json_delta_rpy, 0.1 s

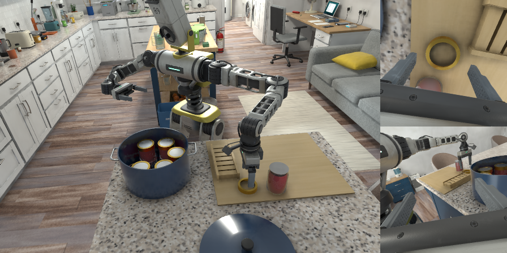R 297 -91 1130, -15 99 0, 99 15 1, 104. L 360 558 987, 0 0 -100, -76 -65 0, 91. Base. Camera 1036 888 1664, -64 -56 -53, -63 78 -7

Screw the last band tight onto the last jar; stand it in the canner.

{"left": {"position": {"x": -0.1, "y": -0.7, "z": -13.9}}}
